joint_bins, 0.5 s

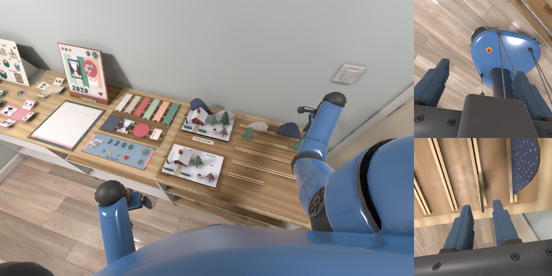R joints 46 35 67 0 -102 72, 468 -614 178, 0 1 -100, 88 -47 0, 30. L joints 5 -20 132 0 -112 -4, 299 231 156, 0 -1 -100, 0 -100 1, 94. Torso joints 786. Base. Camera 98 -16 898, 53 -12 -84, -22 -98 0

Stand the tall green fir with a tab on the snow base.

130 130 120 127 134 131 80 128 128 128 128 128 128 255 128 128 128 128
